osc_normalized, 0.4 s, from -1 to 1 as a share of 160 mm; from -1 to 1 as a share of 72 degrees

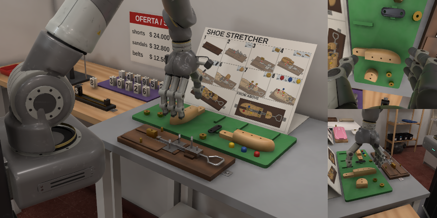R 575 175 79, 10 -3 -99, -94 -33 -9, 124, tips 0 -76 176, 30 74 178, 0 72 178, -30 74 178. Camera -159 -745 547, 53 75 -39, 82 -57 1

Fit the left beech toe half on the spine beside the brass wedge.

[0.007, -0.003, -0.028, 0.000, 0.000, 0.000, -0.60, 0.000, -0.004, 0.003, 0.000, -0.009, 0.002, 0.000, -0.019, 0.001, 0.000, -0.007, 0.002]
